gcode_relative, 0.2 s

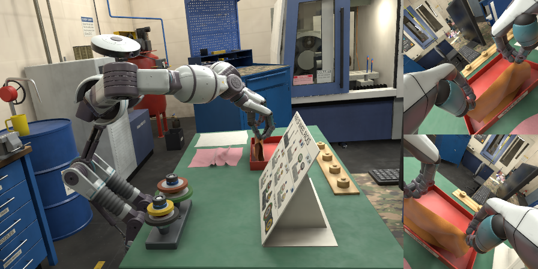R 798 -339 131, 0 0 -100, 100 5 0, 0, tips 21 51 151, 29 70 153, 6 68 153. L 797 -152 143, 0 0 -100, -96 28 0, 0, tips 22 -54 151, 30 -70 155, 6 -67 152. Base. Camera 668 -1687 546, -9 96 -28, 99 6 -11

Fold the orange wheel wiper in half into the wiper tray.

T1 G91 G1 X-3.5 Y0.1 Z0.2
T2 G91 G1 X-6.3 Y-0.3 Z0.3 A0.0 B0.0 C0.0 S0.3
